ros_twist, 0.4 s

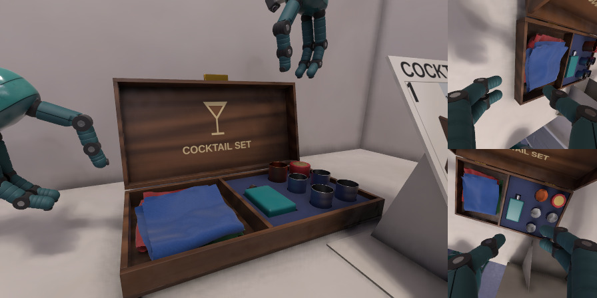R 554 -243 274, -2 8 -100, 46 -88 -8, 50, tips 0 -34 146, 12 33 146, -12 33 147. L 504 106 121, 8 -55 -83, 13 -82 55, 59, tips 0 39 145, 12 -38 147, -12 -37 147. Base. Head -14 14. Camera 199 -23 226, 94 -24 -25, -25 -97 0

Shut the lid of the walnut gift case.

right_twist: {linear: {x: 0.072, y: 0.054, z: 0.043}, angular: {x: -0.23, y: -0.13, z: 0.57}}
right_gripper: {position: 0.049}
right_thumb: {thumb_x: 0.000, thumb_y: 0.000, thumb_z: 0.000}
right_index: {index_x: 0.000, index_y: 0.000, index_z: 0.000}
right_middle: {middle_x: 0.000, middle_y: 0.000, middle_z: 0.000}
left_twist: {linear: {x: -0.017, y: 0.032, z: 0.017}, angular: {x: -0.04, y: 0.00, z: 0.00}}
left_gripper: {position: 0.060}
left_thumb: {thumb_x: 0.000, thumb_y: 0.000, thumb_z: 0.000}
left_index: {index_x: 0.000, index_y: 0.000, index_z: 0.000}
left_middle: {middle_x: 0.000, middle_y: 0.000, middle_z: 0.000}
cmd_vel: {linear: {x: 0.000, y: 0.000}, angular: {z: 0.000}}
head: {pan: 0.00, tilt: 0.00}
